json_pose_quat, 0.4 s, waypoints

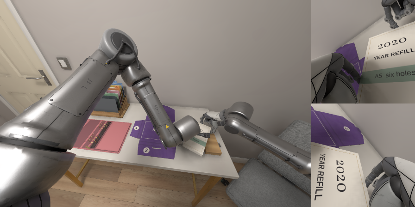R 644 -183 58, -1 -1 -100, 82 57 -1, 38, tips 13 14 132, 16 88 134, 7 48 67, -11 46 60. L 528 -24 58, -1 0 -100, -98 -20 1, 40, tips 12 -12 133, 16 -88 134, 7 -49 68, -11 -47 60. Base. Camera 142 19 558, 79 20 -58, 24 -97 0
{"right": {"position": [0.644, -0.183, 0.058], "rotation": [0.001, -0.465, -0.885, 0.004], "gripper": 0.038, "thumb": [0.013, 0.014, 0.132], "index": [0.016, 0.088, 0.134], "middle": [0.007, 0.048, 0.067], "ring": [-0.011, 0.046, 0.060]}, "left": {"position": [0.528, -0.024, 0.058], "rotation": [0.002, 0.774, -0.633, -0.003], "gripper": 0.040, "thumb": [0.012, -0.012, 0.133], "index": [0.016, -0.088, 0.134], "middle": [0.007, -0.049, 0.068], "ring": [-0.011, -0.047, 0.060]}, "base": [0.000, 0.000, 0.000]}

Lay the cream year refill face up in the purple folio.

{"right": {"position": [0.611, -0.104, 0.056], "rotation": [0.000, -0.660, -0.751, 0.002], "gripper": 0.022, "thumb": [0.010, 0.024, 0.130], "index": [0.018, 0.078, 0.133]}, "left": {"position": [0.580, 0.085, 0.057], "rotation": [0.003, 0.596, -0.803, 0.000], "gripper": 0.025, "thumb": [0.011, -0.025, 0.131], "index": [0.017, -0.079, 0.134], "middle": [0.007, -0.048, 0.068]}}
